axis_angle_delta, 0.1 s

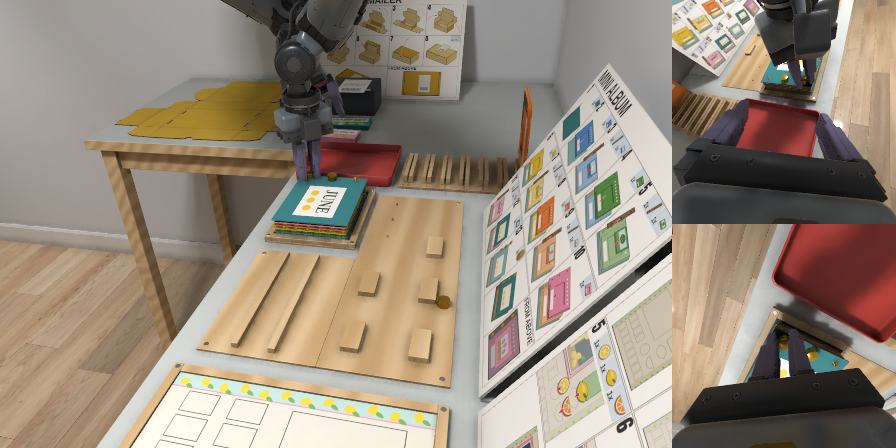R 261 -43 51, 1 0 -100, 100 -2 1, 17. L 325 57 107, -14 -82 -55, -82 41 -40, 94. Base. Camera -50 -876 463, 34 79 -52, 90 -43 -5

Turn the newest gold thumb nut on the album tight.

right position: -0.1 0.2 -0.1; rotation: 0.01 0.02 -1.00 30.0; gripper: 0.0
left position: -0.1 0.0 0.0
base: 0.0 0.0 0.0
